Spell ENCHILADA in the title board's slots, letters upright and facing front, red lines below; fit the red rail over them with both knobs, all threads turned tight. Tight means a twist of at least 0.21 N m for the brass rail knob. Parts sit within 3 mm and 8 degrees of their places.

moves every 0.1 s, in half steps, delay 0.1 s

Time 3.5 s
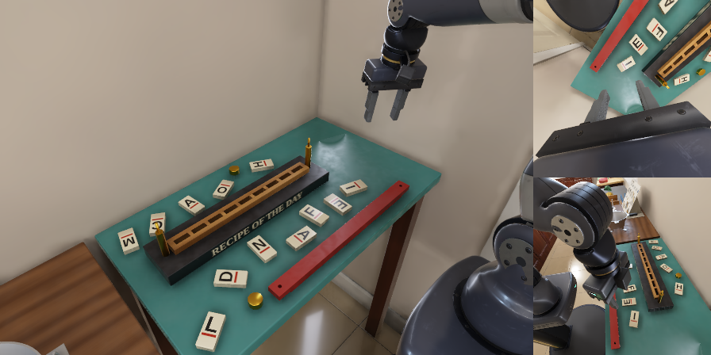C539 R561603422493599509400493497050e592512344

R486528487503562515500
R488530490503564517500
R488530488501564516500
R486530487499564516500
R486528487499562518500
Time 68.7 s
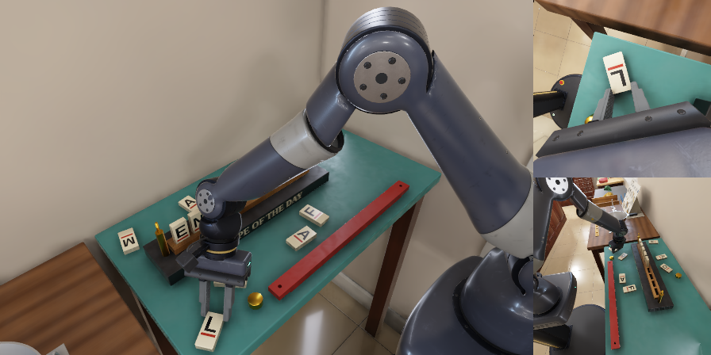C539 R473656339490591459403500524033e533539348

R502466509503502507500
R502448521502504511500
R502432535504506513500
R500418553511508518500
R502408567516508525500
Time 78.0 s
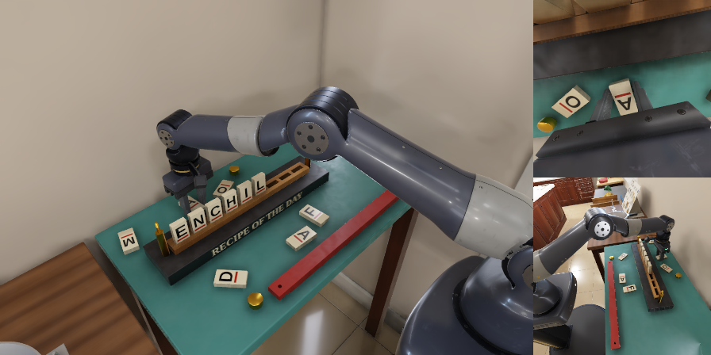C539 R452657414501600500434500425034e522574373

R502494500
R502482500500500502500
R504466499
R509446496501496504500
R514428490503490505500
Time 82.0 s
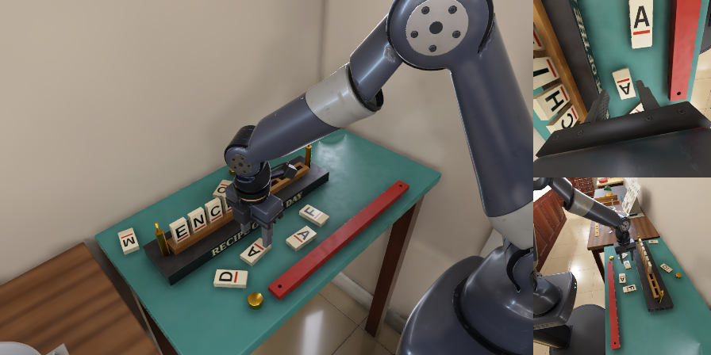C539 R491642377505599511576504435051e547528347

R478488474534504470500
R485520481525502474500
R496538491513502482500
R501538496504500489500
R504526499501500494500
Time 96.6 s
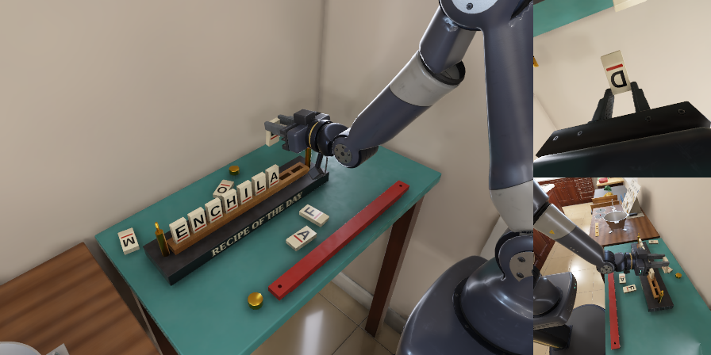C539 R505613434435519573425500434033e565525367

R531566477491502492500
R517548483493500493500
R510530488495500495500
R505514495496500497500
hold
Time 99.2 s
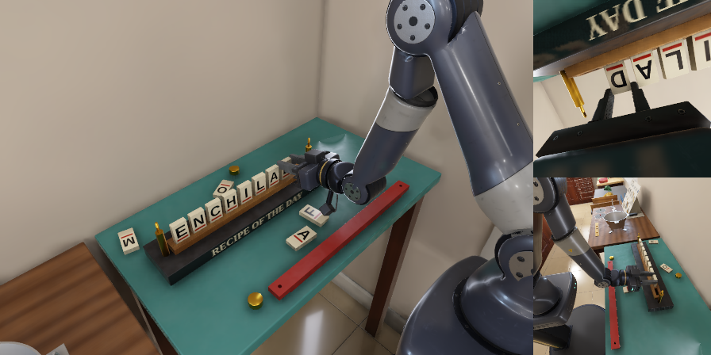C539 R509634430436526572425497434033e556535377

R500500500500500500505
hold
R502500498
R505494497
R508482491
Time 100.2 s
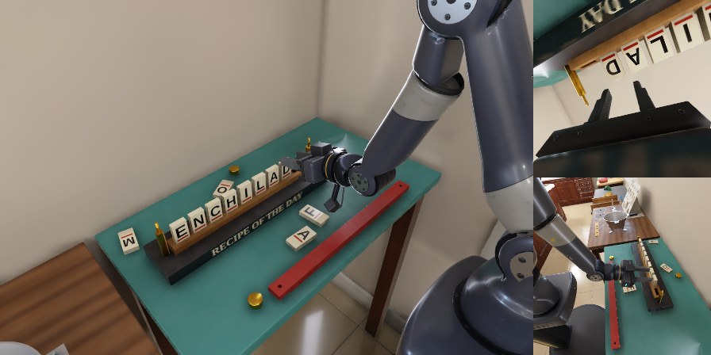C539 R514628423441539571420481443050e564524365

R515506460442524508500
R515510460439526509500
R513514462439530509500
R513516462439530509500
R511516461442530508500
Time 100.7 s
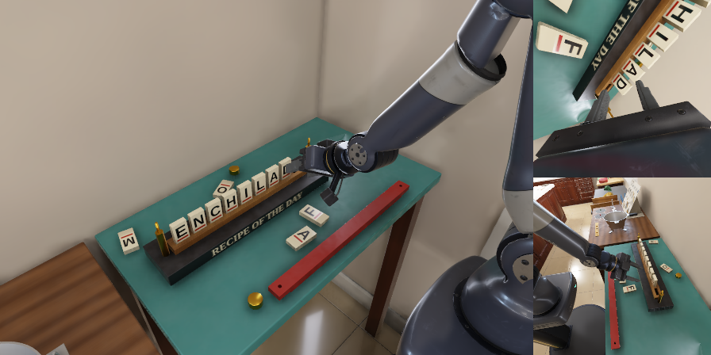C539 R517631412452569554413453484050e574516352

R513516464442532506500
R509516463442532506500
R511516463442532504500
R511516463442532504500
R509518463443532502500
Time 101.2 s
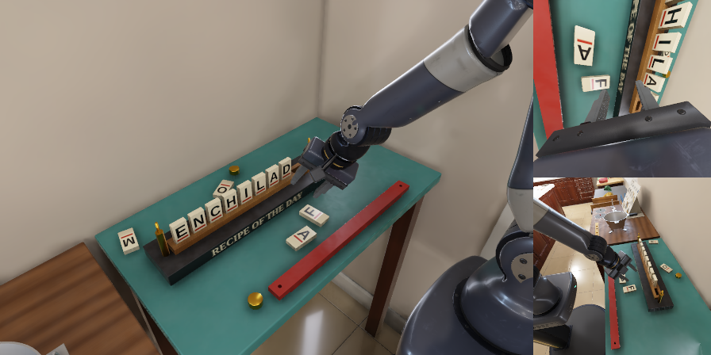C539 R520635402461589524419454537050e577515352

R508520465441530499500
R508520465441530499500
R508520467445528498500
R505522470450524495500
R504526476458518494500
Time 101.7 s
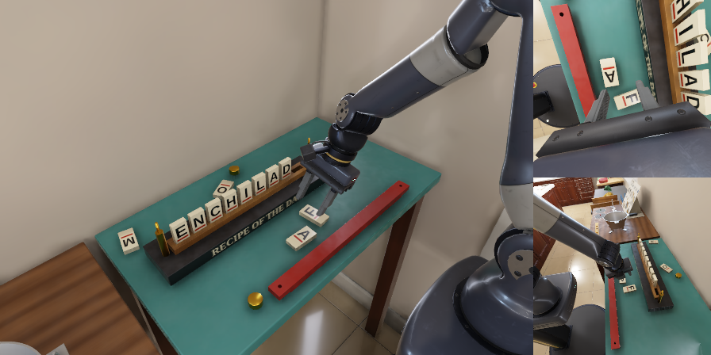C539 R522641393464592486434485573050e574519361

R505530483470512495500
R506528489483506495500
R503522494
R502512498498500500500
hold
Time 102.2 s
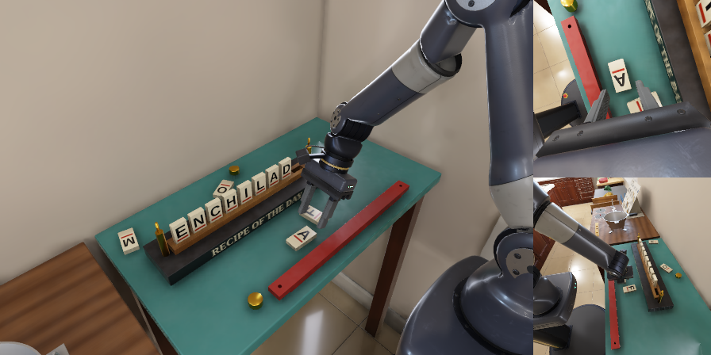C539 R522647391467591474438500578050e569524368

hold
R502506500500498500500
R502514500
R502524500
R502528498
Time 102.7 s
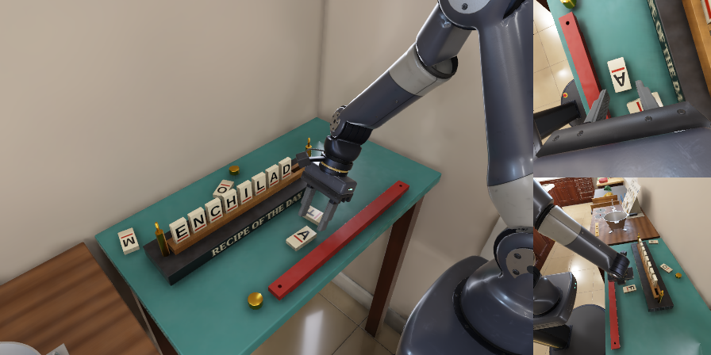C539 R522650391467591473437500578050e568525370

R502526498
R502524500
R502516500
R502510500500500500472
hold
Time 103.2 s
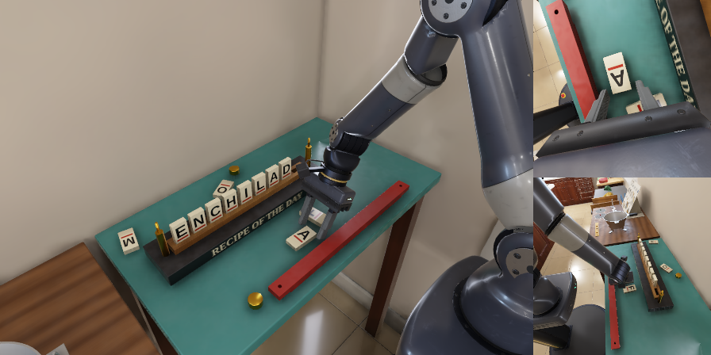C539 R523656391467591473437500578046e565528374

hold
hold
hold
R500500498
R500496500
R500484502504500503500
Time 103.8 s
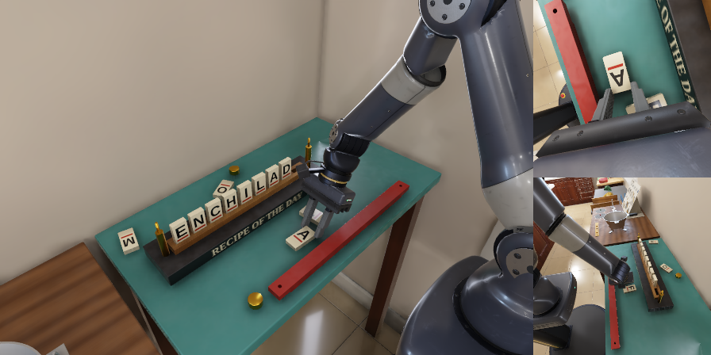C539 R522656391467591473437500578033e565528374

R497466508507500505500
R489448516513498508500
R482434529521496510500
R474422544532492512500
R470416555542486514500
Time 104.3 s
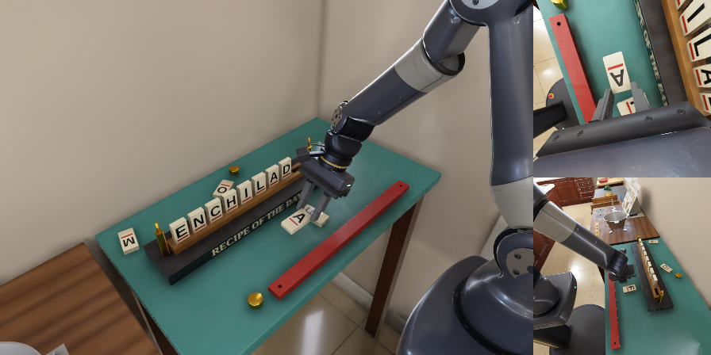C539 R518641397460591487435482574033e572521364

R468416563550482513500
R467420567555480510500
R469424570558478507500
R471430570558478503500
R473434570561478501500
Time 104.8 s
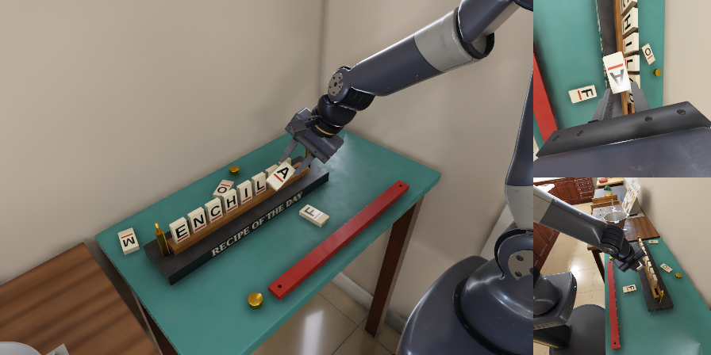C539 R509620415452584524426446541033e578515353

R478440567559478499500
R482446564560476495500
R487454561561476491500
R492462557563476487500
R497470552562476485500
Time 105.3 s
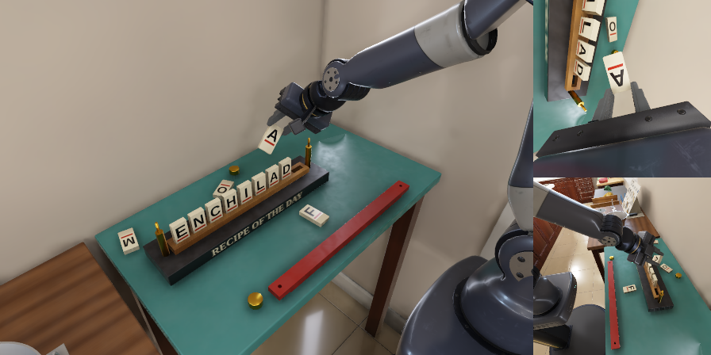C539 R504607433447564556419442490033e578515352

R504482543560476483500
R511494539559476478500
R521510528557474476500
R531526518554474473500
R541550499546474472500
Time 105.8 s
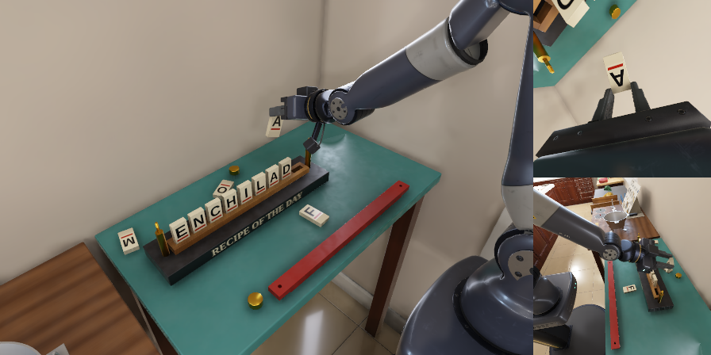C539 R508607442442541571419477446033e575518359

R547568486534476472500
R544570480518484479500
R534562480504492487500
R523548484498498491500
R514532490495500495500
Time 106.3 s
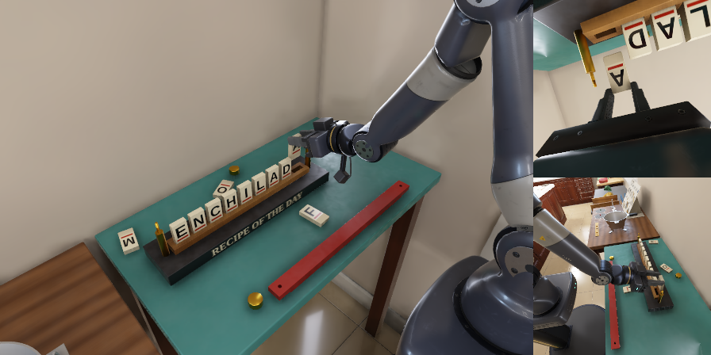C539 R517624438439540569425500434033e572523369

R507516495
R502504498
hold
hold
R502500500498500500500
R502504498496500501500
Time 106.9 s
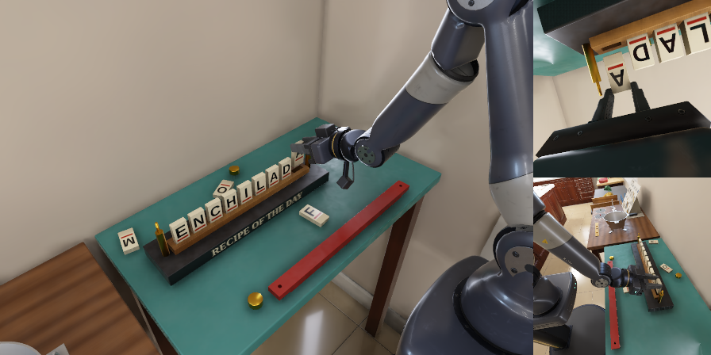C539 R518626437440542568425500434033e571524370

R500506498495500503500
R500510498
R502510500
R502510500
R502510500
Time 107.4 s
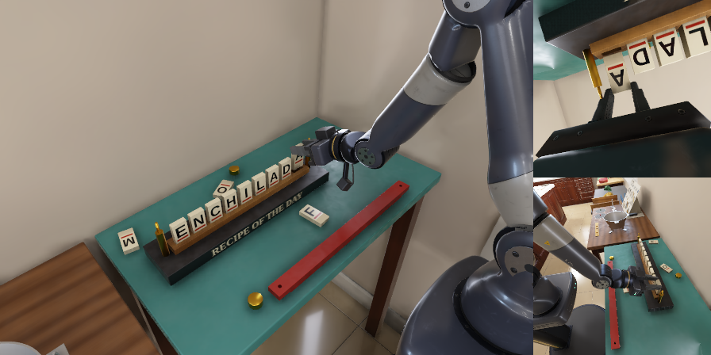C539 R518629437440543567425497434033e570525372

R500510498
R500510498
R502510498
R502510500
R502510500
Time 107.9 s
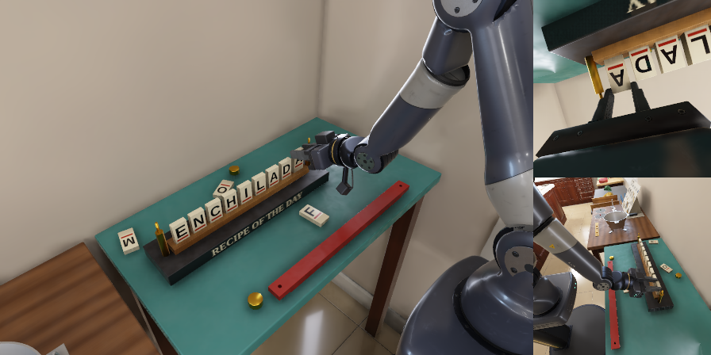C539 R518632437440543567425497434033e569527374

R500508500
R502506500
hold
R502500498
R502500498500502500500
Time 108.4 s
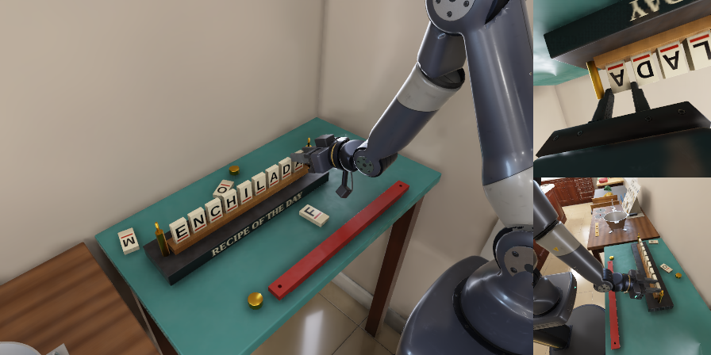C539 R518634437439543567425497434033e568528376

hold
hold
R502500500498500500510
R502500500498500500505
hold
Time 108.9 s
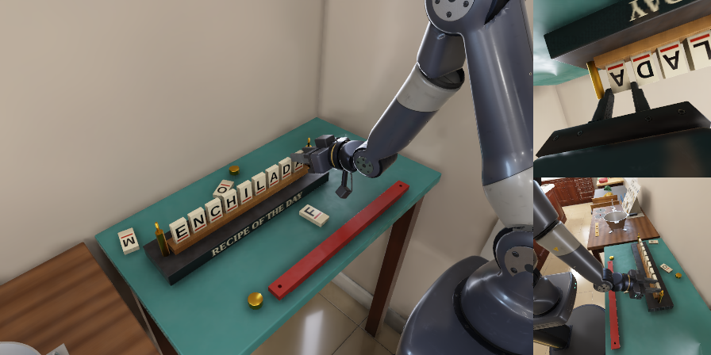C539 R518634437440543567425497434040e568528375

R500498498
R503490494502500500500
R506478489
R509470475495502505500
R510470459482506509500
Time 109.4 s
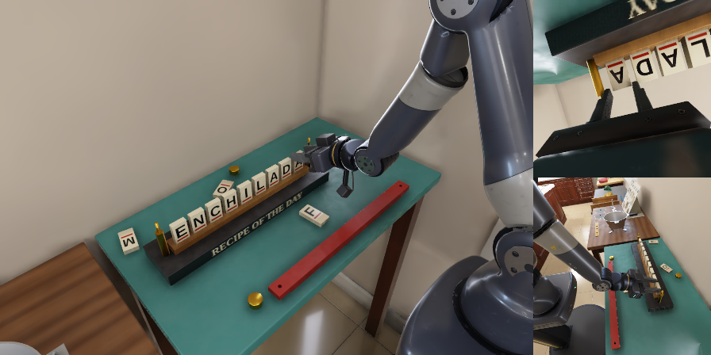C539 R519631435440543567424497435038e570525372

R508480443469514513510
R504490434455520514500
R499502429446524515500
R500508425445528514500
R498512422443532512500
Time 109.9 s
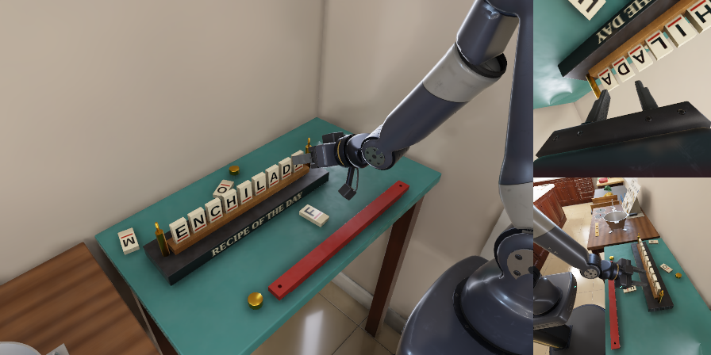C539 R520628419445559558417466456048e576516355

R498516424443532510500
R496518424444534506500
R496518422447536502500
R494518420447538499500
R494520420448542495500
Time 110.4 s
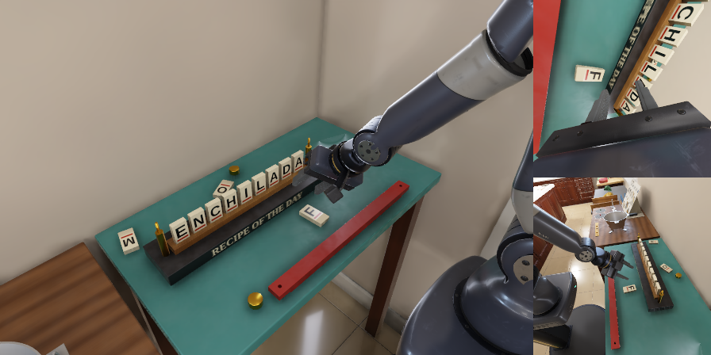C539 R520633398457582538413451507048e580513345

R496522422453544489500
R498524422454546483500
R499524427459544480500
R500524431464542477500
R501526439470538476500
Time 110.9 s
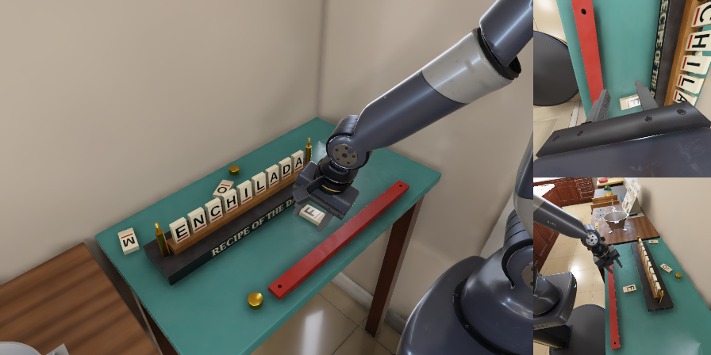C539 R520639377481597514422476558048e574515343

R501528451476530477500
R502528466483518481500
R503526482490506488500
R503520492
R502510498498500498500
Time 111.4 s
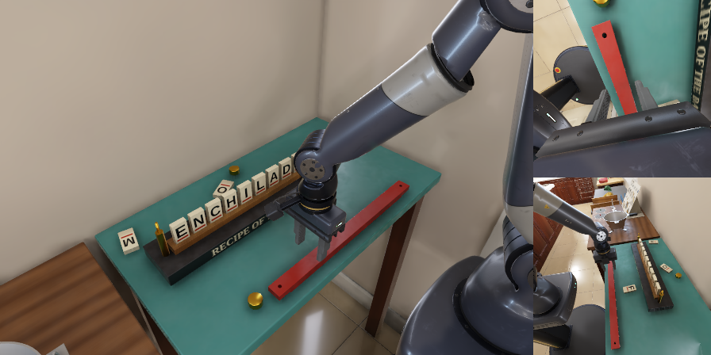C539 R520646367499600500433499574048e564518346

hold
hold
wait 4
R502500502
hold
hold
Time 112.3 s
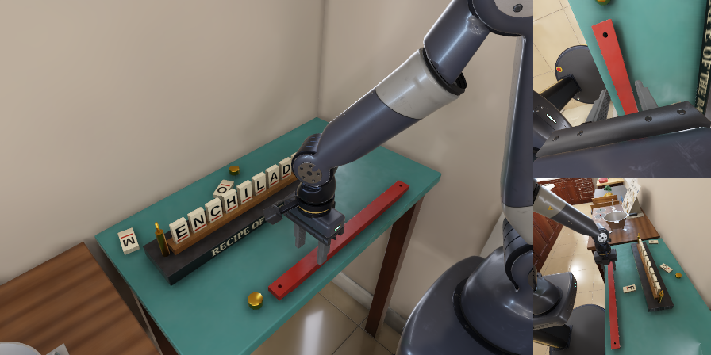C539 R520646367500600500433500574048e563519346

hold
R513500508
R525502521
R539504534
R549504542
R558506549
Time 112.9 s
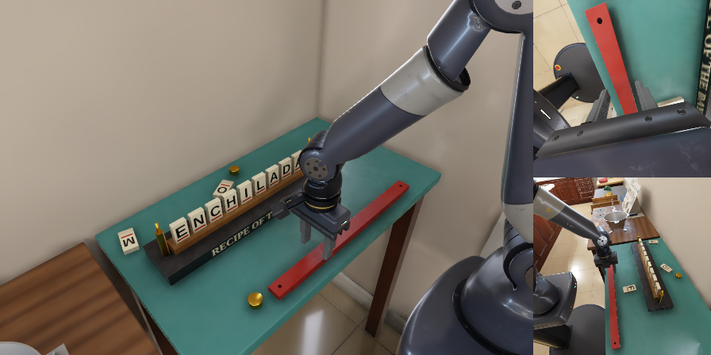C539 R526647373500600500433500574048e566518350

R560510552
R562514552
R558518549
R547526541
R534532527
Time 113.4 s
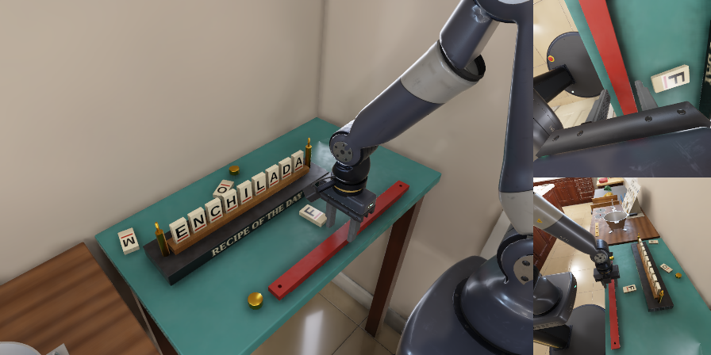C539 R541651386500600499433500574048e570519358

R518528513
R507520505
R502510502
R502504500502500500467
hold
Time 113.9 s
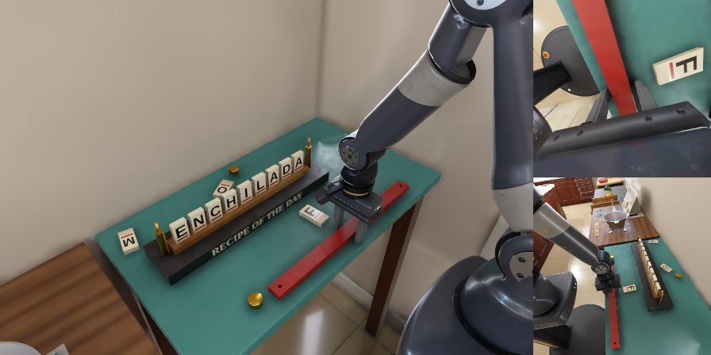C539 R544657389500600500433500574047e568522363

R500498498500500500500
hold
hold
hold
R500496500
R500484500504500503500
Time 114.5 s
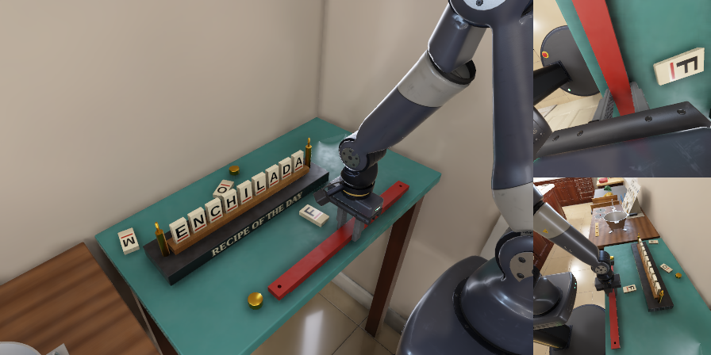C539 R544657389500600500433500574032e568522362

R500470502507500505500
R497450504510500510500
R491434504512500512500
R478418508514498515500
R461410513514498515500
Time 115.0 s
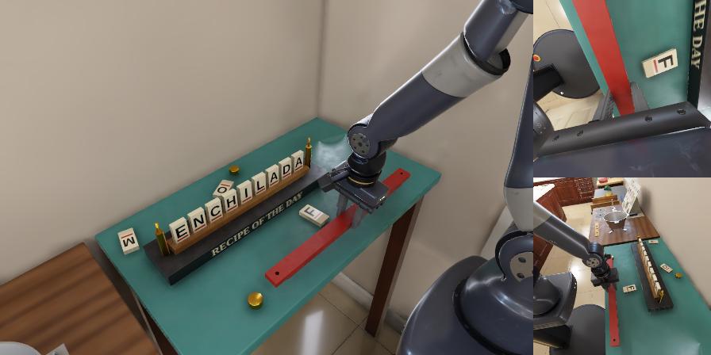C539 R541642390490599510433486573032e579514350

R440414519508498510500
R418426524
R406442525496498499500
R400454526492498497500
R397464528489500494500
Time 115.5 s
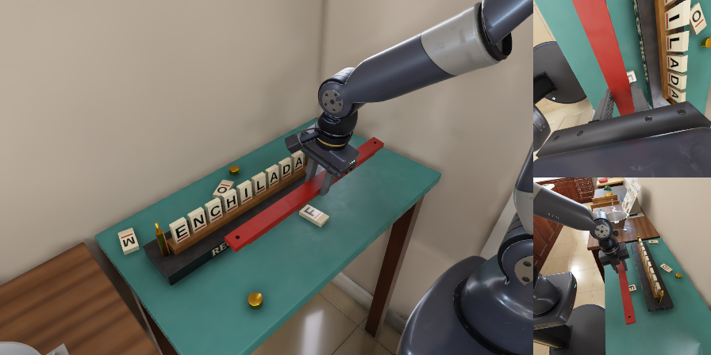C539 R519624396488599511433484572032e577514347

R395470528489502492500
R402478525492504490500
R411484522492504490500
R427494519493502493500
R446504515495502495500
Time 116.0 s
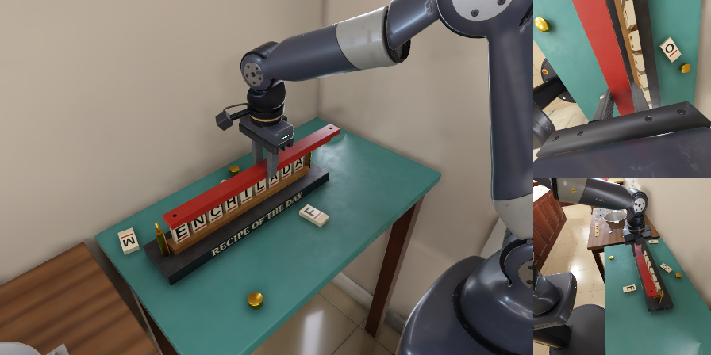C539 R494619402498600502434497575032e558524357

R468510508496502497500
R485514505496500497500
R498510502
R502502500500500500500
hold
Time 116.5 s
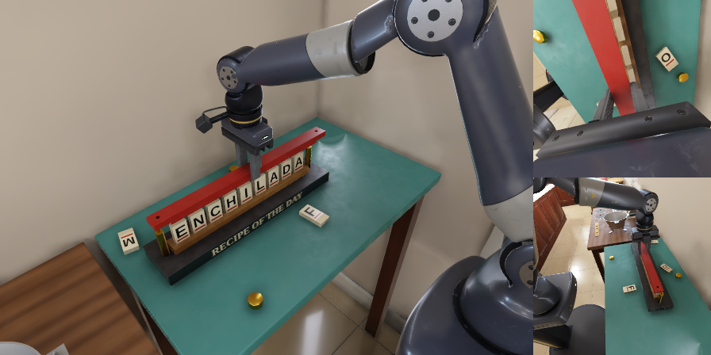C539 R489622404500600500434500575032e553528361

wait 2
R502498500
R497500506
R487506516
R482510521
R485512518
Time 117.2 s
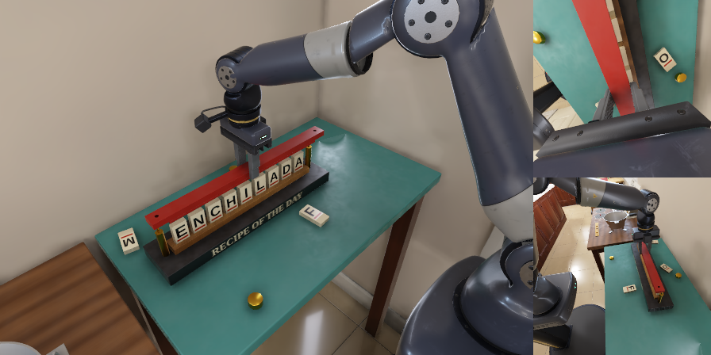C539 R487623406500600500434500575032e550531363

R492508509
R499506504
R502502500
hold
hold
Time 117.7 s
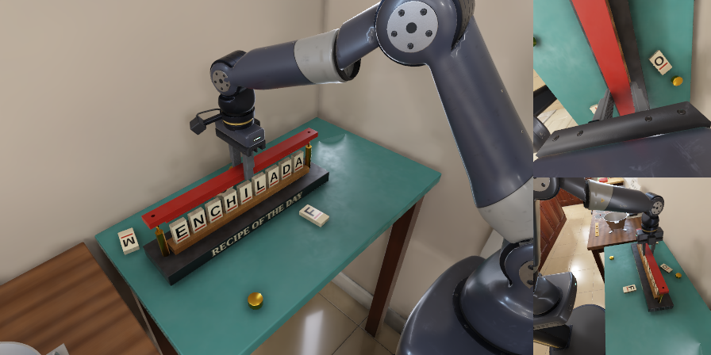C539 R485625408500600500434500575032e548533364

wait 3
R504498499
hold
hold
R502496498
hold
R502498498
R502502500
R502504500
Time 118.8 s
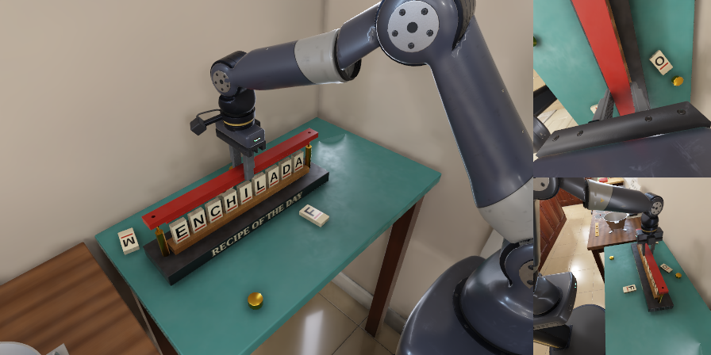C539 R485626408500600500434500575032e548533364

R498504500
R500502500
R504500503
R509500504
R510500502
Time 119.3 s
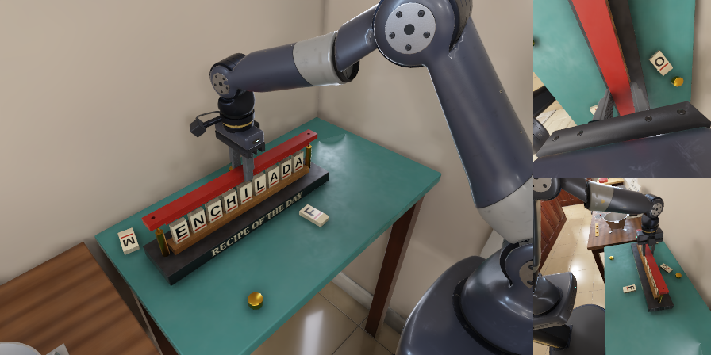C539 R485627408500600500434500575032e548533364

R507498497
R503498494
R498498491500502500500
R497500493
R502504498
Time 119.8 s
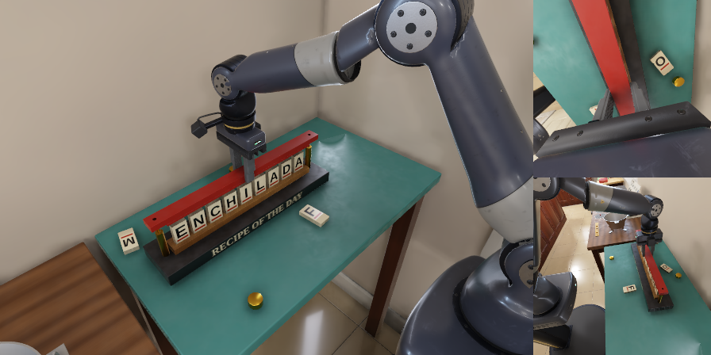C539 R485627408500600500434500575032e548533364

R502508500
R502508500
R500506500
R498504500
R500502498
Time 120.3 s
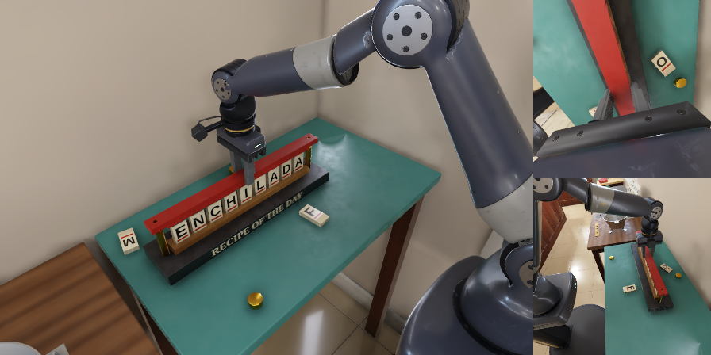C539 R485630408500600500434500575032e547534365

R504500499
R507500497
R505502495
R501502494
R502502500
